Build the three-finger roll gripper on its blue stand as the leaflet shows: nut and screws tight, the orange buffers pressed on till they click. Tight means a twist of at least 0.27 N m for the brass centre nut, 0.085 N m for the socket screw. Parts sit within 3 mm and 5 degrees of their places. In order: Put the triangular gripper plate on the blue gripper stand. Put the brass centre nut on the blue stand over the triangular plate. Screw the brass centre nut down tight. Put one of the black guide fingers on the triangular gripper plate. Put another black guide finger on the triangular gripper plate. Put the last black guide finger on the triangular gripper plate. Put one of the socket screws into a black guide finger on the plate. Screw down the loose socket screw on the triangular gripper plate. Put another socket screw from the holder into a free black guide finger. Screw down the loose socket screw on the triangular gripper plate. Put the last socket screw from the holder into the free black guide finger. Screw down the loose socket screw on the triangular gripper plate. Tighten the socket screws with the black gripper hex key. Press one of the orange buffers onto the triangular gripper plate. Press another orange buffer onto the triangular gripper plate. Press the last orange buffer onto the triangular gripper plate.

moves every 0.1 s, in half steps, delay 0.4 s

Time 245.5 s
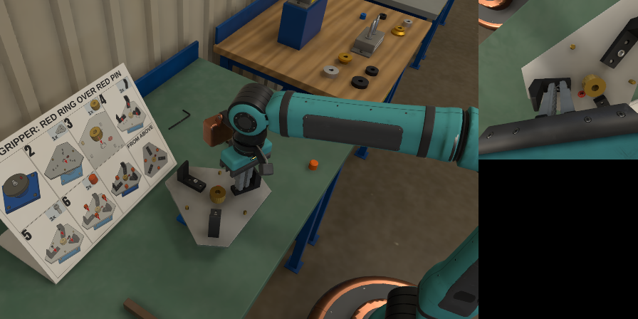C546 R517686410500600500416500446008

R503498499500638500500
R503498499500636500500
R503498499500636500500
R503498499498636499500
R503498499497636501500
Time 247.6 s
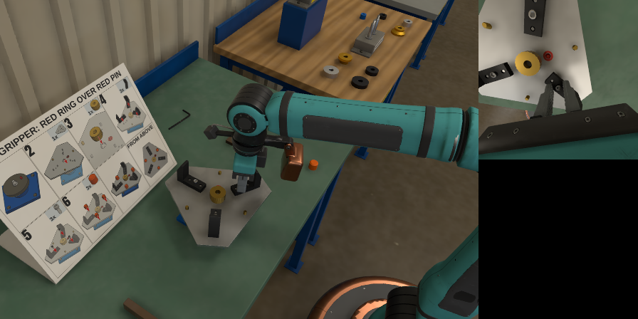C546 R517685410500600501507499600019

R503498499500378500500
R503498499500378500500
R503498499502378501500
R503496499502378501500
R503496499502378501500
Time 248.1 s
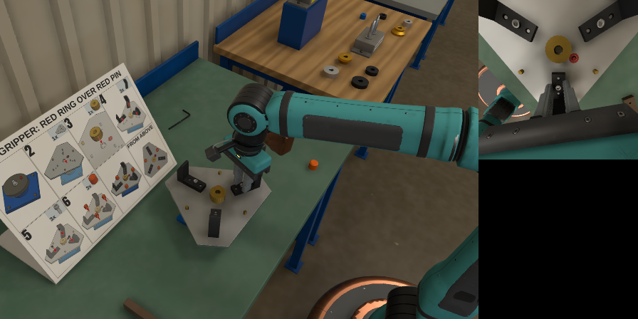C546 R517686409500600500428500570019

R502496501500380500500
R502498501500380500500
R502498501500380500500
R503498499500378500500
R503498499500378500500
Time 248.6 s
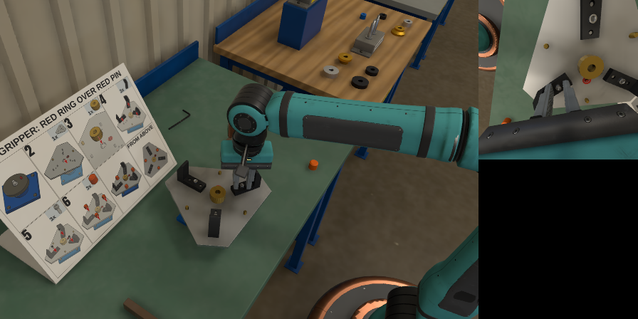C546 R517685409500600500400500493019

R503498499500400500500
R503498499499440502500
hold
hold
R502496501500500500493
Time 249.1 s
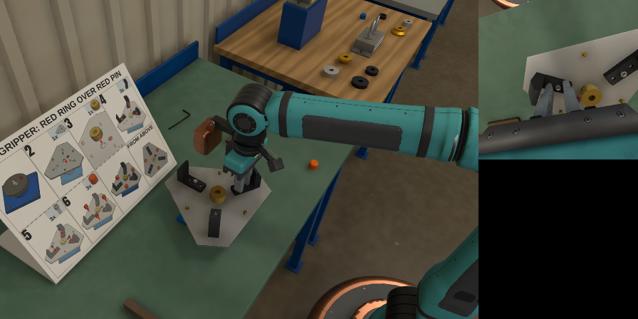C546 R517686410500600501446501416019

hold
R503498499500500500496
R503498499
R503498499500500500497
hold
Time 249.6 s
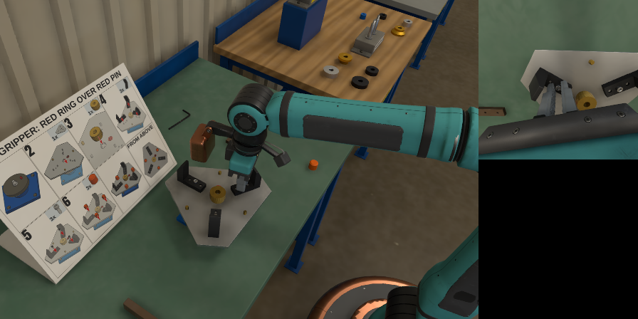C546 R517686410500600500470500405012

R503498499500522500500
R503498499500562500500
R503498499500598500500
R503498499500616500500
R503498499500622500500
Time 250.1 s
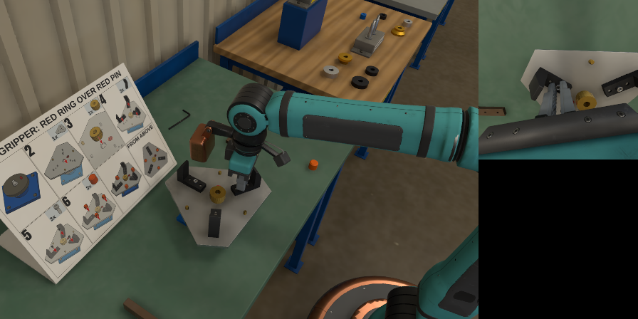C546 R517685410500600500469500405009

R503498499500622500500
R503498499500622500500
R503498499500622500500
R503498499500622500500
R503498499500620500500
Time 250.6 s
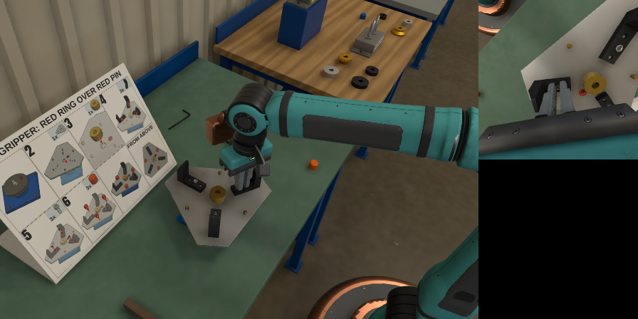C546 R517685410500600500412500452009

R503498499500620500500
R503498499500620500500
R503498499500622500500
R503498499500622500500
R503498499500622500500
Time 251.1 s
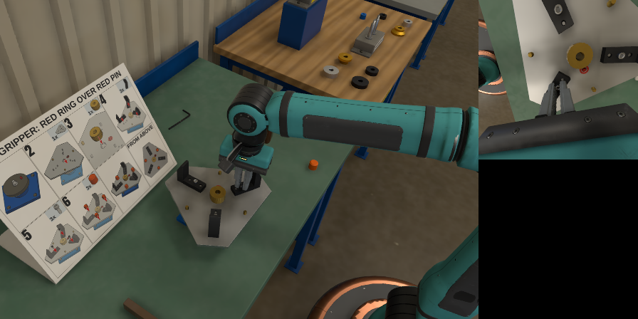C546 R517686410500600500409500541009

R503498499499622502500
R503498499499600502500
R503498499498560499504
R503498499498524499500
hold
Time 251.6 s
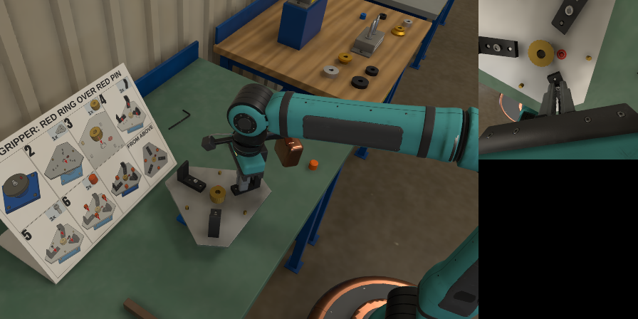C546 R517686410500600501469499595009

hold
hold
hold
hold
R503498499500500500514
R503498499500500500510
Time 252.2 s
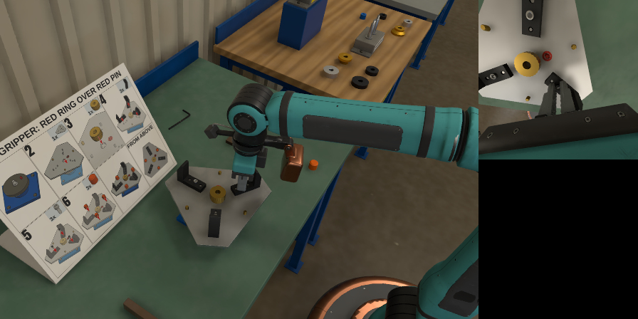C546 R517686410500600500514500599009

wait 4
R502468501
R500436504500496500500
R488410528500478500500
R475404559500454500505
R458424595500424500500
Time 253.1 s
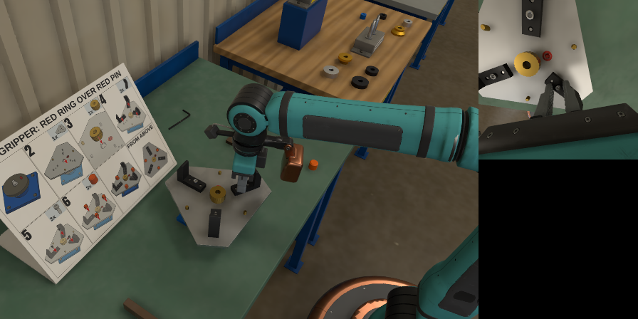C546 R517686409500600500514500599019

R446448619500404500500
R440474633500390500500
R439488637502384501500
R441502638502382501500
R441512638502380501500
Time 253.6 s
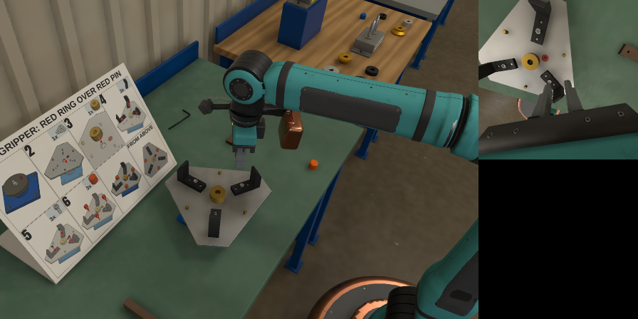C546 R513669418500600500490500600024

R438522639502380501500
R438532639502380501500
R438540639502380501500
R440552640501380503500
R439564641501382503500
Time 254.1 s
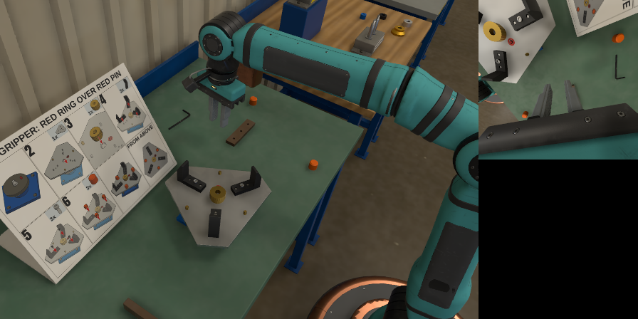C546 R500667447500600499418500557024

R441578638501386503500
R445588627502398501500
R456592601502418501500
R470588572502444501500
R484578539502470501500
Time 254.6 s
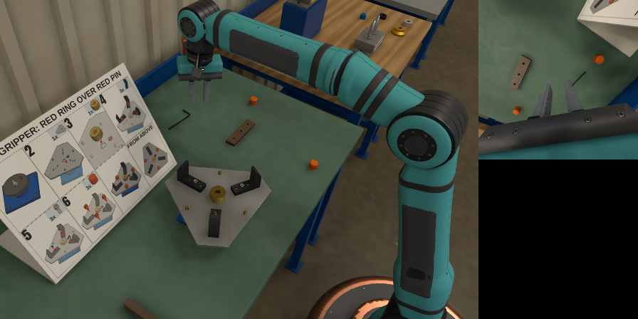C546 R486676477500600499404500471024

R494562515
R501538503
hold
hold
hold
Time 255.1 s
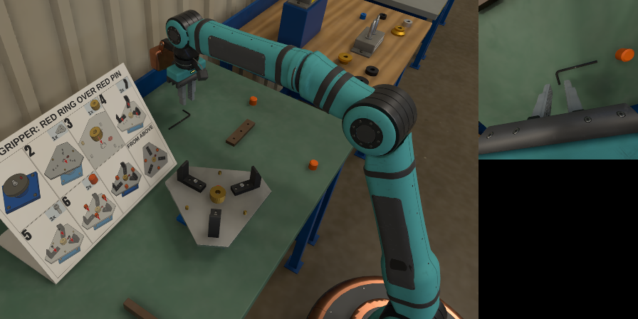C546 R477694497500600500434500425024

R502504501499498502500
R501512503
R502518501
R502520501
R503516499
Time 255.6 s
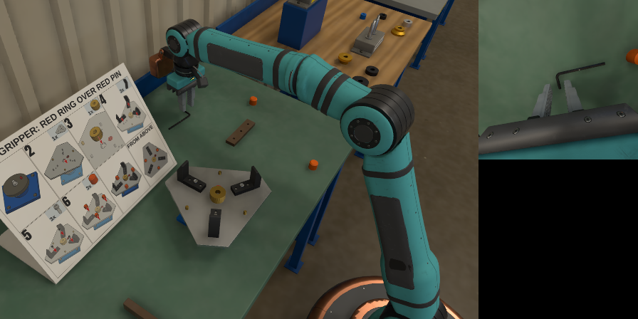C546 R476700498500600500436500423024

R503514499
hold
hold
hold
R502498501500500500476
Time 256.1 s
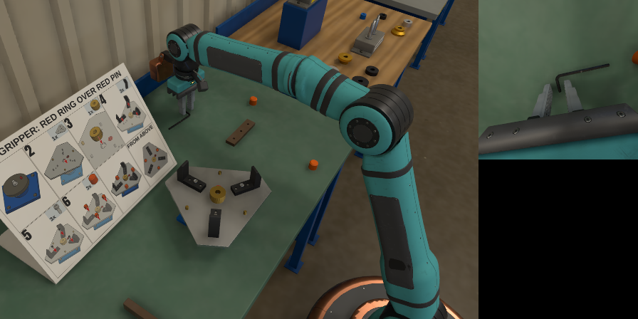C546 R476704498500600500437500422024

hold
hold
R503496499
R503494499
R503486499
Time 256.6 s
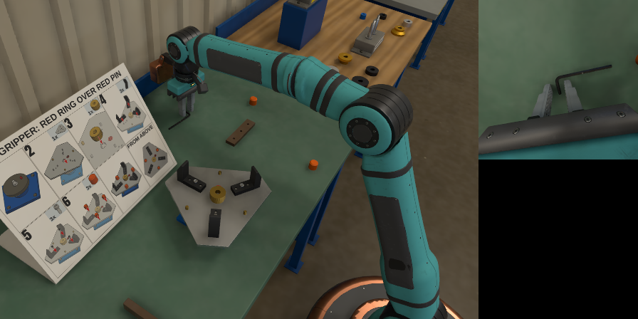C546 R476706498500600500437500422014

R503474499
R503460499
R503454499
R503464499
hold
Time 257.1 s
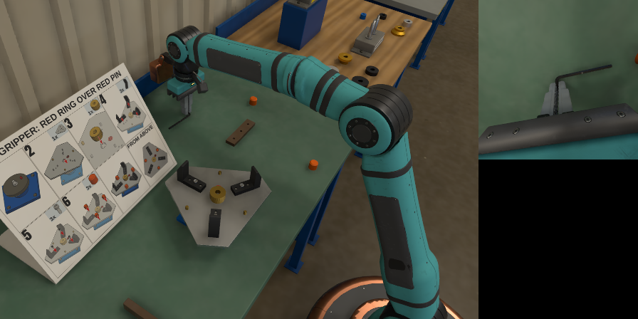C546 R476705498500600500437500422004

R503492499
hold
hold
R517478516517496496500
R532458533536492491500
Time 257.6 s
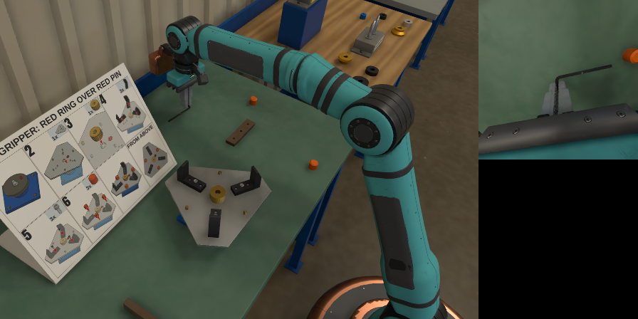C546 R476698498500600500437500422004

R552430552564488481500
R564412565583484472500
R571402573593484463500
R573402576598484456500
R573412574597486449500
R573422569597490443500
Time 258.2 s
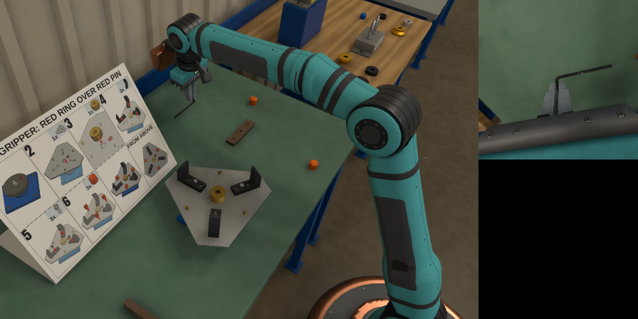C546 R480693503504598517440516422004

R573446565593494439500
R570474561591498436500
R557510550575500445500
R540538534556502458500
R524548516532502476500
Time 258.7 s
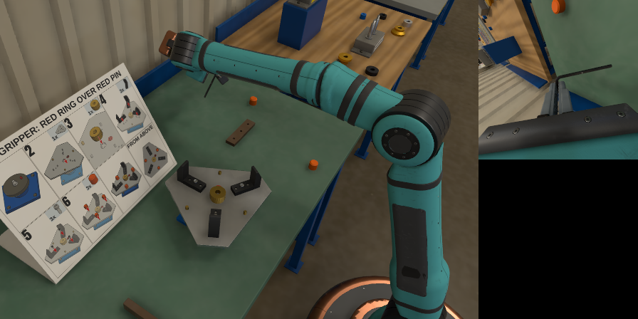C546 R496674519526559577464580451004

R512548507515502489500
R506532502
R504516500
hold
hold
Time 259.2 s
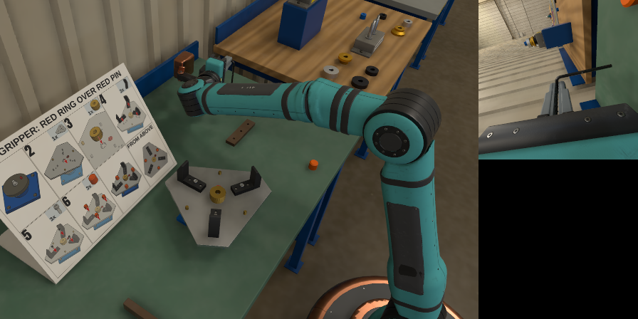C546 R507676529537503593498600498004

hold
R502500501500500500507
R502504501
R502508501
R503510499
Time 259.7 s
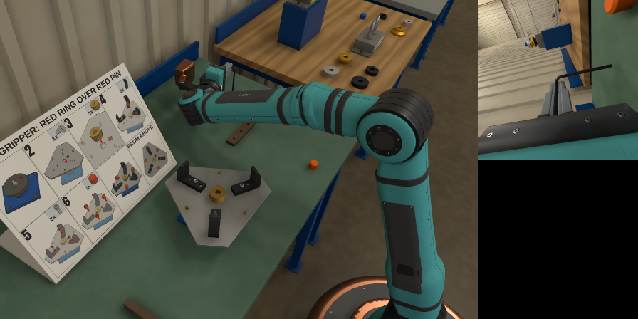C546 R507681529538500593500600500004

R503510499
R503510499
R503510499
R503496499
hold
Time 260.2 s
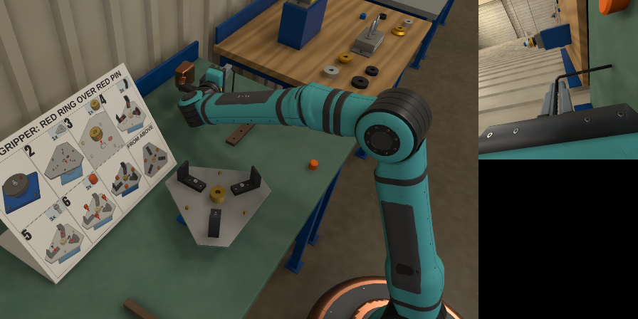C546 R507682529538500593500600500005

hold
hold
hold
hold
R502500501492500503500
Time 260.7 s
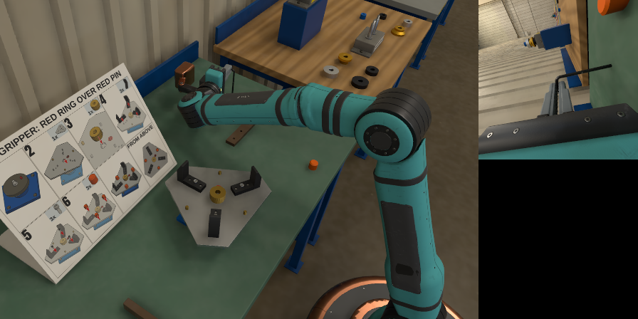C546 R507683529538500593500600500005

R502502501482500508500
R503502499471500512500
R503502499463500515500
R503502499458500517500
R503502499456498518500
R503504499456498518500
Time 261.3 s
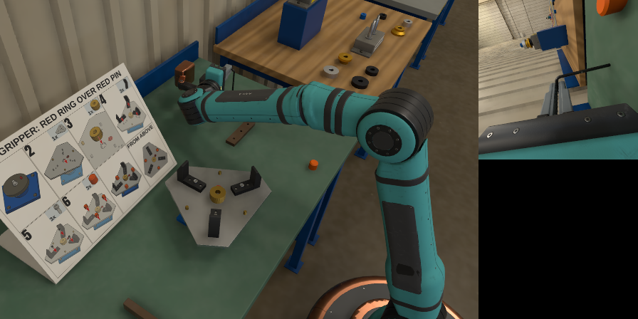C546 R507683529538505592498600496005

R503504499456498518500
R503504499456500518500
R503504499456500518500
R503506499456500518500
R503506499456500518500
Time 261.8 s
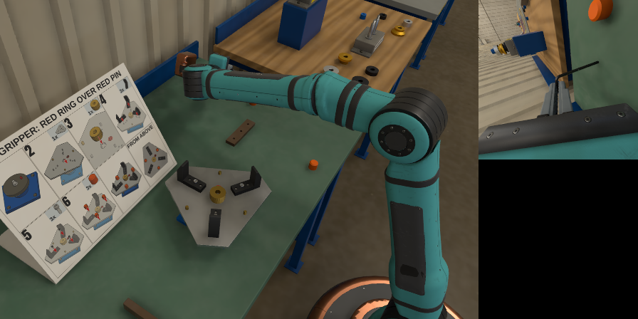C546 R507683529534539585485592463005

R503506499456500518500
R504504500456500518500
R504504500456500518500
R503504499456500518500
R503504499456500518500
